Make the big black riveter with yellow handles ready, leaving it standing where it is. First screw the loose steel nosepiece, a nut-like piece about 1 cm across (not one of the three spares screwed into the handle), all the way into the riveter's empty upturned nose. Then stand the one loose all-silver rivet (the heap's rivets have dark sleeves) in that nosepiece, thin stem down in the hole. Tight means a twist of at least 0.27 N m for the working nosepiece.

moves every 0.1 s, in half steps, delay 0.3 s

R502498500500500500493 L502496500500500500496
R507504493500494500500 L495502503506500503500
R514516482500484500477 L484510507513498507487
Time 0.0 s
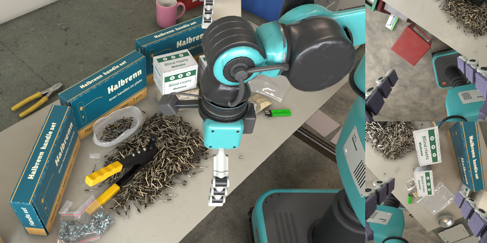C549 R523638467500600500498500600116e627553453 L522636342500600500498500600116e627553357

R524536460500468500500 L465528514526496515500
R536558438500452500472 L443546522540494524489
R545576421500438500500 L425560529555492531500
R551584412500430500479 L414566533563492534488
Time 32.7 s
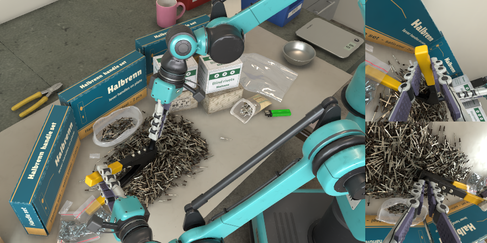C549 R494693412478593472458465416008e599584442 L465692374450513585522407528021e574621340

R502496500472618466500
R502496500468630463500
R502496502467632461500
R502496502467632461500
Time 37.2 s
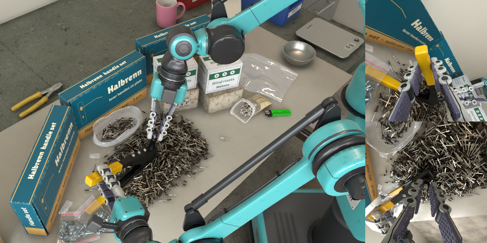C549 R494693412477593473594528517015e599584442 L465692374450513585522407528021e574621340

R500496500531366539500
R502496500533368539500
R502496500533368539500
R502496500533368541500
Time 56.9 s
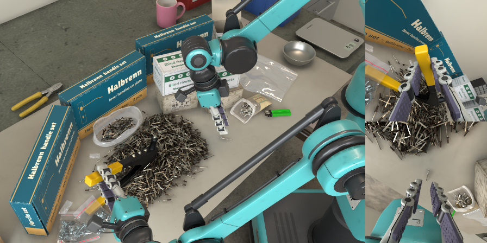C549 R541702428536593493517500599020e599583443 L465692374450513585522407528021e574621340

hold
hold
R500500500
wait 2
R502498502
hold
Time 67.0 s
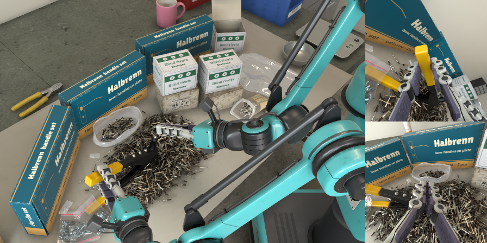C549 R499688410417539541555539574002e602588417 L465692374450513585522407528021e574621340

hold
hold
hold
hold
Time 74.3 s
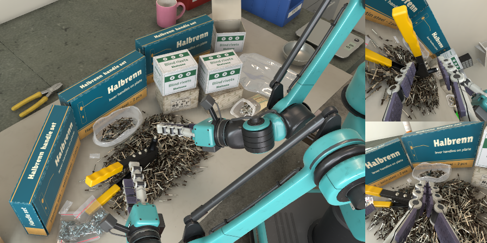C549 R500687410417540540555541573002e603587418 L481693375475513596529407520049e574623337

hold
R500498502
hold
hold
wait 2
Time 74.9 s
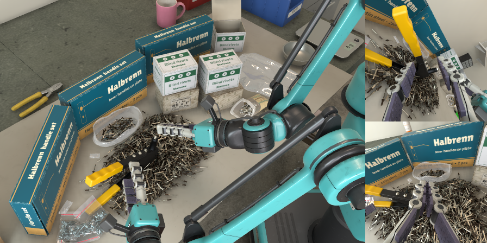C549 R499688410417540540555541573002e603588418 L481693375475513596529407520049e574623337

hold
hold
hold
hold
R504498501
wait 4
R500496502
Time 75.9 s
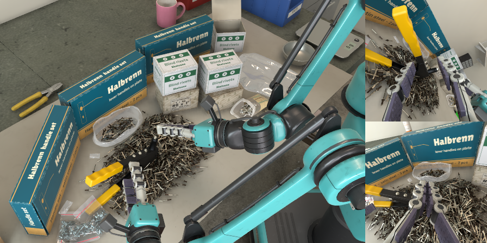C549 R500688410417540540555541573002e603588418 L481693375475513596529407520049e574623337

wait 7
R502498500
hold
hold
R502500502
hold
R500502502
R502496502
hold
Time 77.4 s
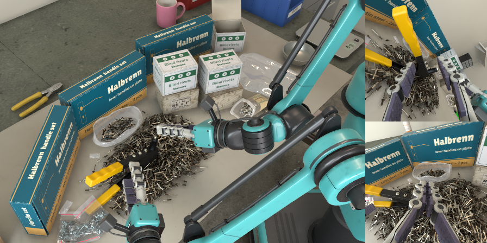C549 R500688410417540540555541573002e603588418 L481693375475513596529407520049e574623337

hold
hold
hold
hold
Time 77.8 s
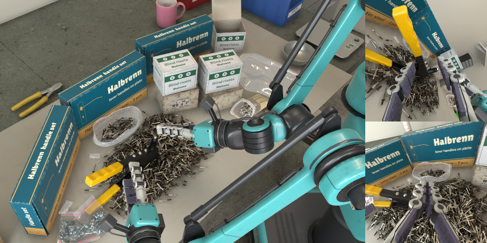C549 R500688410417540540555541573001e603588418 L481693375475513596529407520049e574623337

hold
R500496502
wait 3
R506496503498502502500
R507498503496502501500
R507498503496502501500
hold
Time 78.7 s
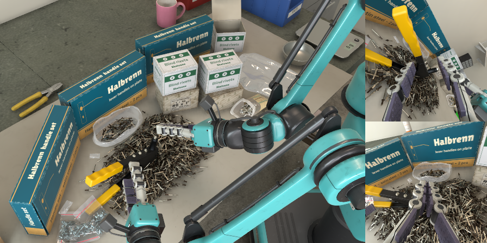C549 R499688410417540540555542572001e603588418 L481693375475513596529407520049e574623337

hold
hold
R500496502
hold
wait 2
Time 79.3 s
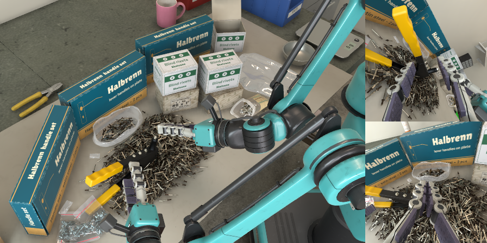C549 R500688410418540540555543571001e603588418 L481693375475513596529407520049e574623337

hold
hold
hold
hold
R500496500
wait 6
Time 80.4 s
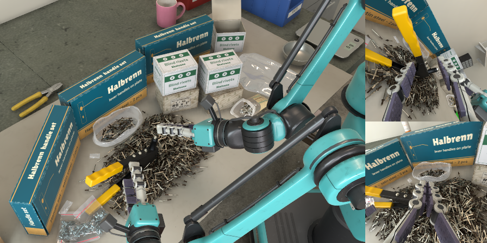C549 R500688410418540540555543571001e603588418 L481693375475513596529407520049e574623337

R504498503
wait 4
R502496502498502502500
hold
hold
hold
R500498500
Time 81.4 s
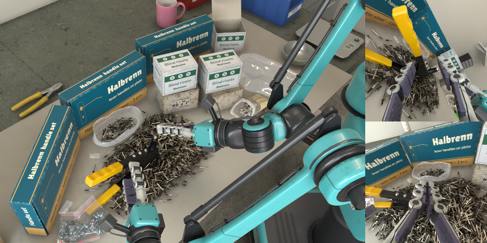C549 R500688410418540540556544571001e603588418 L481693375475513596529407520049e574623337

hold
hold
hold
hold
R502498500
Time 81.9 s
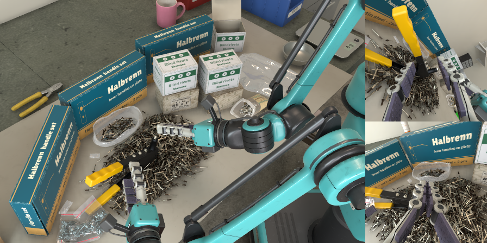C549 R500688410418540540556544570001e603588418 L481693375475513596529407520049e574623337

hold
hold
R500498502500498498500
R500498502502498498500
R500498502502498498500
R500498502504498499500
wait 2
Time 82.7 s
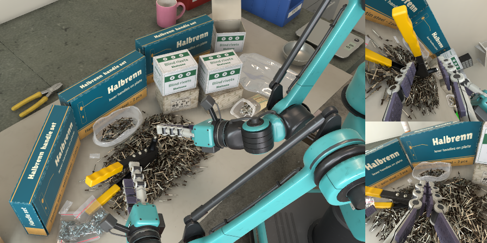C549 R500688410418540540555543571001e603588418 L481693375475513596529407520049e574623337

hold
R502498502
R502496502
hold
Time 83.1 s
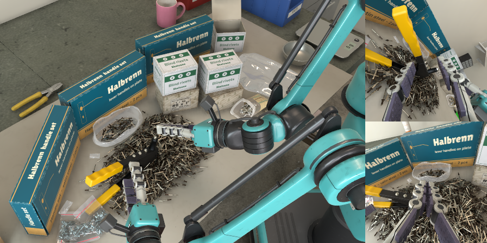C549 R499688410418540540555542572001e603588418 L481693375475513596529407520049e574623337

hold
hold
hold
hold
R504496503
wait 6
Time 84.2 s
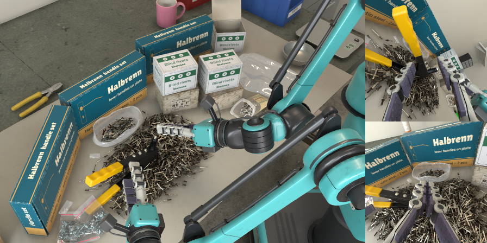C549 R500688410418540540555542572001e603588418 L481693375475513596529407520049e574623337

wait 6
R502498500
hold
hold
hold
hold
R500498500
hold
hold
hold
R502498502
R503496505
hold
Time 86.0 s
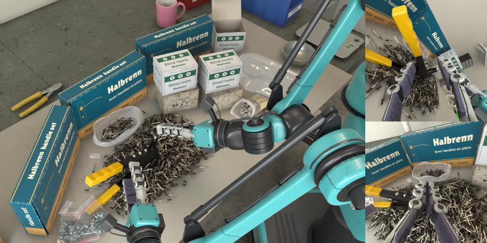C549 R500688410418540540555542572001e603588418 L481693375475513596529407520049e574623337

hold
hold
hold
hold
R502496500
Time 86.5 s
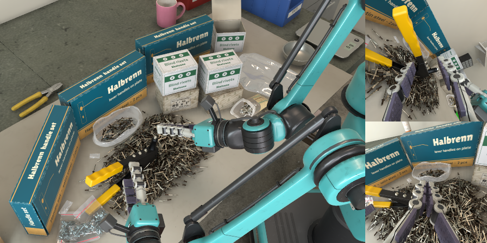C549 R500688410418540540555542572001e603588418 L481693375475513596529407520049e574623337

hold
hold
R500498500
R498500500
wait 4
R502498502
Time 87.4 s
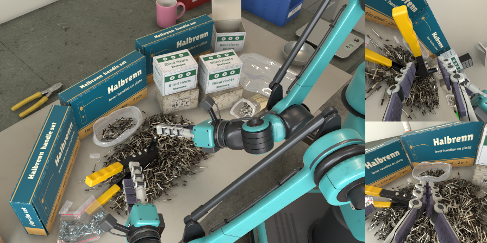C549 R499688410418540540555542572001e603588418 L481693375475513596529407520049e574623337

R502500500
R500502500
R500504498
R500504498
R500506498
R500506498
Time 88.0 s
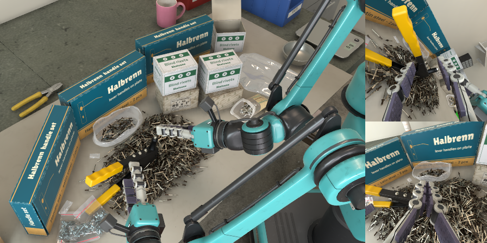C549 R499689410417540540555542572001e602589417 L481693375475513596529407520049e574623337

R498506498
R502496502
hold
hold
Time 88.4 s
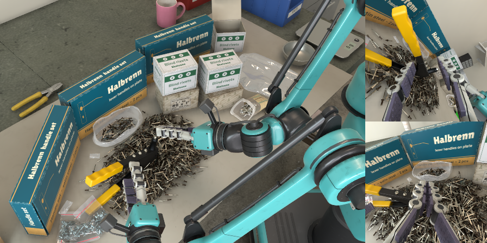C549 R499690409417540540555542572001e601590416 L481692375475513596529407520049e574623337

hold
hold
R500498500
hold
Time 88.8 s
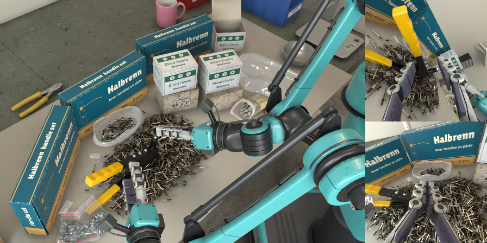C549 R499690409417540540555542572001e602589417 L481693375475513596529407520049e574622337

R502496500
hold
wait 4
R502498500
hold
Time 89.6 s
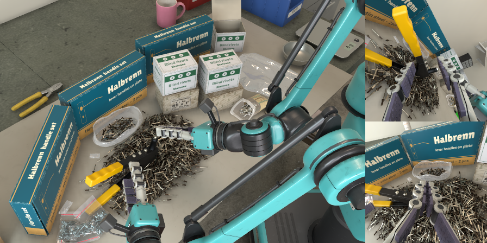C549 R499690409418540540555542572001e602589417 L481693375475513596529407520049e574623337

R502500500
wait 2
R500498500
R500500500
R500502500
R500502500
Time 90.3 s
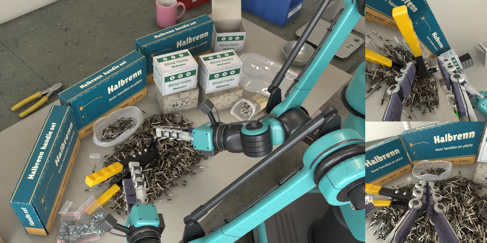C549 R499690409417540540555542572001e602589417 L481693375475513596529407520049e574623337

R500502500
R500502500
R500504500
R500504500
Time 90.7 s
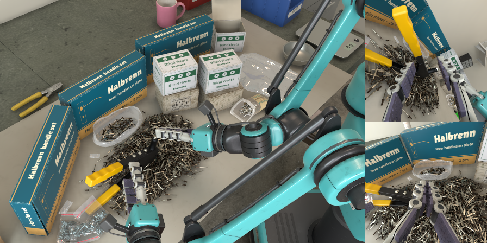C549 R499691409417540540555542572001e601590416 L481693375475513596529407520049e574622337

R500504500
R500504500
R500504500
R500502500
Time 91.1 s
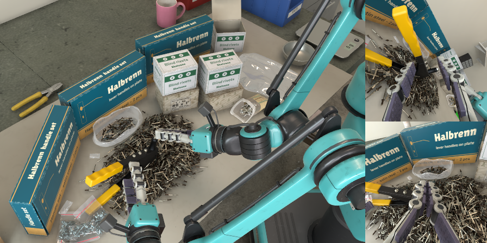C549 R498692409417540540555542572001e600591416 L481693375475513596529407520049e574622337

R500502500
hold
hold
hold
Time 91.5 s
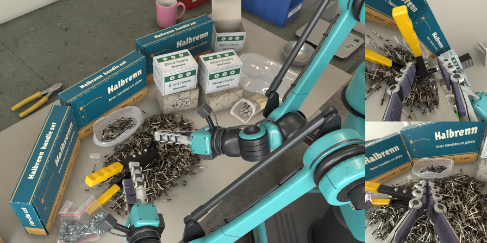C549 R498693408417540540555542572001e600592415 L481693375475513596529407520049e574622337

R502496502500500500510
R502496502500500500509
hold
hold
hold
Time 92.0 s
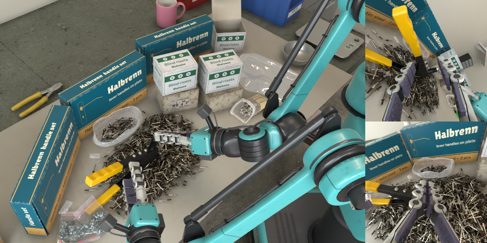C549 R498693408418540540555542572004e599592415 L481693375475513596529407520049e574622337

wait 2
R506494499 L502496498
R511492498500500500503 L503496494
R520484494 L507494485
R528478491500500500507 L509492475
R539466485 L511490465
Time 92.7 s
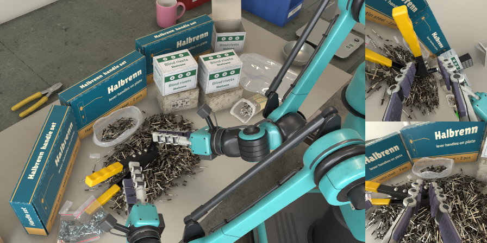C549 R498693408418540540555542572015e600592415 L481693375475513596529407520049e574622337

R549458479500500500506 L512490459
R556448474 L512490459
R558444474 L511490461
R549448477 L510492471
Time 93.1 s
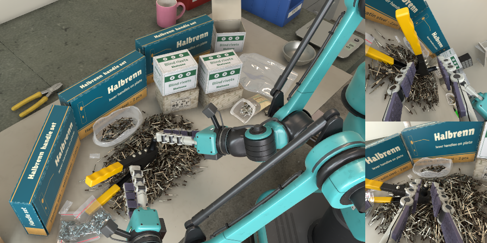C549 R503689406418540540555542572025e605588415 L482692370475513596529407520049e575622334

R538460483 L508494479
R524474490
R513486496500500500503 L503496494
hold
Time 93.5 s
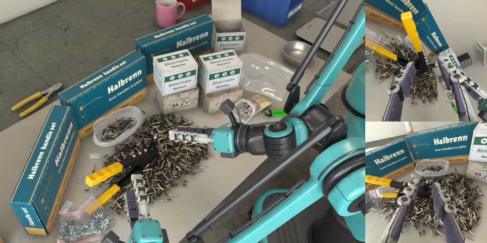C549 R512681402418540540555541572028e613582417 L484691364475513596529407520049e576622332

hold
L502496502
hold
hold
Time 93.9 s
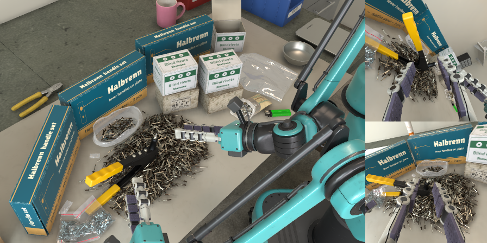C549 R514679401418540540555541572031e615581418 L484691363475513596529407520049e577622331

hold
hold
hold
hold
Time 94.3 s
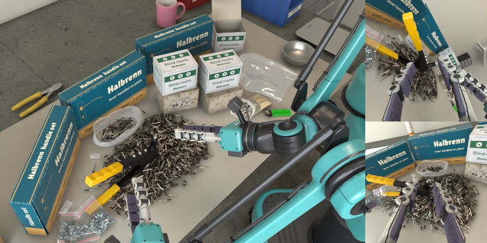C549 R514679401418540540555541572031e615581417 L484691363475513596529407520049e577622331

hold
hold
hold
